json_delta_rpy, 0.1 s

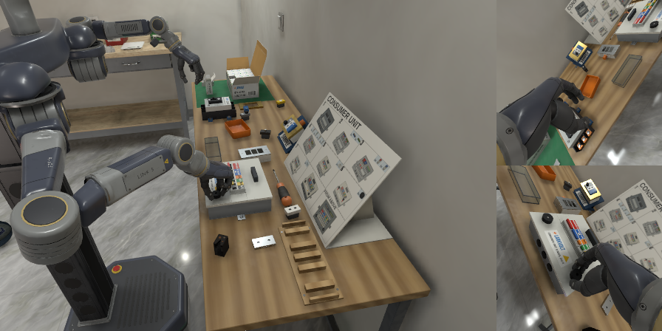R 448 -177 79, 1 1 -100, 81 59 1, 18, tips 16 27 125, 25 60 126, 6 60 125, -10 43 56, -22 42 51. L 402 405 227, 0 0 -100, -90 43 0, 37, tips 15 -21 124, 24 -72 126, 6 -73 125, -10 -40 66, -21 -39 59. Base. Camera 441 -902 656, 12 82 -56, 99 -16 -4

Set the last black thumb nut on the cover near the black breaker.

{"right": {"grip": 0.21, "thumb": {"thumb_x": -2.6, "thumb_y": -22.7, "thumb_z": 6.0}, "index": {"index_x": 3.1, "index_y": 15.8, "index_z": 5.1}, "middle": {"middle_x": 0.2, "middle_y": 7.2, "middle_z": 2.9}}}
